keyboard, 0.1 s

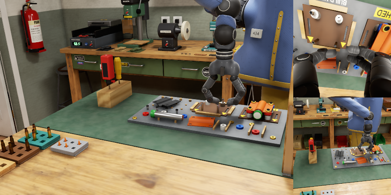R 267 454 1145, -1 100 -4, 93 -1 -36, 27, tips 0 -26 159, 15 24 160, -15 24 160. Camera 515, -2 34 94, 100 6 0

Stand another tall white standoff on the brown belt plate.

> a2 s12 k1 q8
